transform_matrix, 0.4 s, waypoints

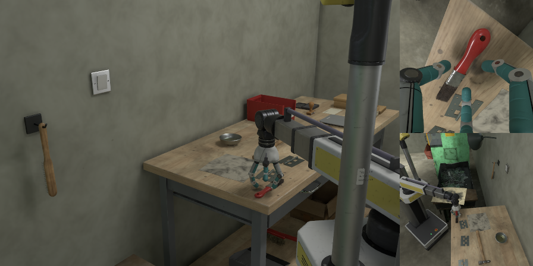R 652 166 35, 0 0 -100, 70 72 0, 57, tips 0 -37 147, 31 18 146, -32 19 147. Camera -737 511 722, 94 -7 -33, -8 -100 -2
matrix: -0.715 0.699 0.003 0.652 0.699 0.715 -0.002 0.166 -0.003 0.000 -1.000 0.035; gripper: 0.057; thumb: 0.000 -0.037 0.147; index: 0.031 0.018 0.146; middle: -0.032 0.019 0.147

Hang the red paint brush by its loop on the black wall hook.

matrix: -0.714 0.700 0.002 0.652 0.700 0.714 -0.004 0.166 -0.004 -0.001 -1.000 0.013; gripper: 0.058; index: 0.032 0.018 0.146; middle: -0.031 0.019 0.147
